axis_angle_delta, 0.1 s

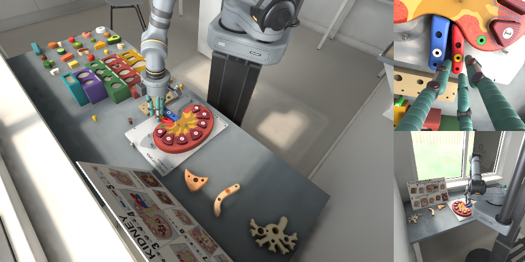R 412 -178 27, 7 -5 -100, 78 63 2, 32. Base. Camera 850 178 653, -56 -22 -80, -43 90 4

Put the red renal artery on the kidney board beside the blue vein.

position: 0.1 0.2 1.9; gripper: 4.3
base: 0.0 0.0 0.0
